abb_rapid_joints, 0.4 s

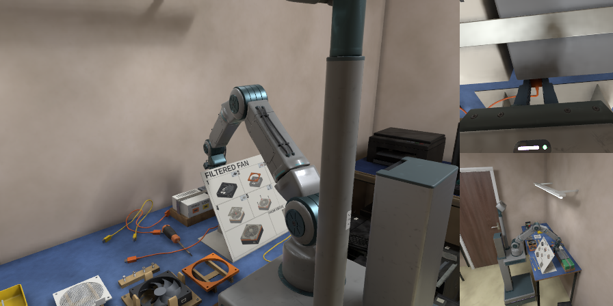R joints 12 45 -3 87 -1 59 -13, 578 -143 67, -20 0 -98, -1 -100 0, 19. Torso joints 558. Base. Camera -327 590 612, 73 -62 -28, -66 -75 -3
MoveAbsJ [12.4,44.7,-2.9,87.1,-0.7,59.3,-13.5], vmax, fine, tool0;
g_MoveTo 18.7;
Set_torso [557.6];
Set_base [0.0,0.0,0.0];

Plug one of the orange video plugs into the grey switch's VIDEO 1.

MoveAbsJ [12.3,46.2,-2.8,84.3,-0.5,60.0,-13.3], vmax, fine, tool0;
g_MoveTo 0.0;
